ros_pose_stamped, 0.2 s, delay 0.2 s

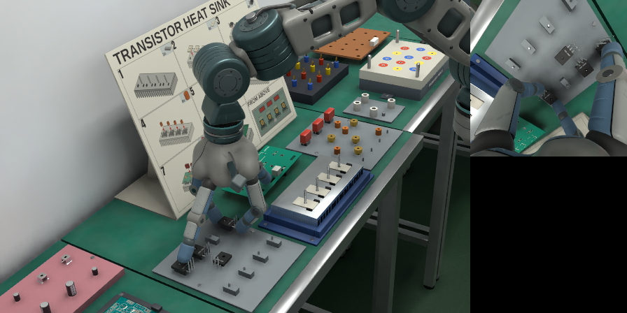R 485 409 25, 3 0 -100, 99 10 3, 29, tips 0 -24 157, 119 0 143, 0 24 157, -119 0 143. Camera -91 1048 659, 56 -65 -51, -78 -62 -6
pose: {position: {x: 0.4853, y: 0.4090, z: 0.0254}, orientation: {x: 0.671, y: 0.741, z: 0.012, w: 0.012}}
gripper: {position: 0.0291}
thumb: {thumb_x: 0.0000, thumb_y: -0.0244, thumb_z: 0.1568}
index: {index_x: 0.1186, index_y: 0.0000, index_z: 0.1427}
middle: {middle_x: 0.0000, middle_y: 0.0237, middle_z: 0.1573}
ring: {ring_x: -0.1185, ring_y: 0.0000, ring_z: 0.1427}

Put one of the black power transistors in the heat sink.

pose: {position: {x: 0.4853, y: 0.4092, z: 0.0282}, orientation: {x: 0.671, y: 0.741, z: 0.012, w: 0.012}}
gripper: {position: 0.0139}
thumb: {thumb_x: 0.0000, thumb_y: -0.0204, thumb_z: 0.1558}
index: {index_x: 0.1123, index_y: 0.0000, index_z: 0.1476}
middle: {middle_x: 0.0000, middle_y: 0.0167, middle_z: 0.1553}
ring: {ring_x: -0.1135, ring_y: 0.0000, ring_z: 0.1467}
